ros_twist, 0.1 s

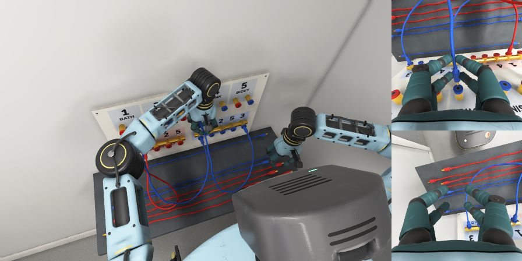R 336 -266 241, 0 0 -100, 20 98 0, 28, tips 19 -22 131, 19 22 131, -19 22 131, -19 -22 131. L 503 -22 312, 3 0 -100, 11 99 1, 3, tips 19 4 131, 19 -15 130, -19 -13 130, -19 11 130. Base. Camera 53 144 970, 55 -18 -82, -29 -96 1

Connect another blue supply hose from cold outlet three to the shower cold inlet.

right_twist: {linear: {x: 0.000, y: 0.000, z: 0.000}, angular: {x: 0.00, y: 0.00, z: 0.00}}
right_gripper: {position: 0.028}
right_thumb: {thumb_x: 0.000, thumb_y: 0.000, thumb_z: 0.000}
right_index: {index_x: 0.000, index_y: 0.000, index_z: 0.000}
right_middle: {middle_x: 0.000, middle_y: 0.000, middle_z: 0.000}
right_ring: {ring_x: 0.000, ring_y: 0.000, ring_z: 0.000}
left_twist: {linear: {x: 0.025, y: -0.004, z: -0.008}, angular: {x: 0.01, y: -0.08, z: 0.00}}
left_gripper: {position: 0.000}
left_thumb: {thumb_x: 0.000, thumb_y: 0.000, thumb_z: 0.000}
left_index: {index_x: 0.000, index_y: 0.000, index_z: 0.000}
left_middle: {middle_x: 0.000, middle_y: 0.000, middle_z: 0.000}
left_ring: {ring_x: 0.000, ring_y: 0.000, ring_z: 0.000}
cmd_vel: {linear: {x: 0.000, y: 0.000}, angular: {z: 0.00}}
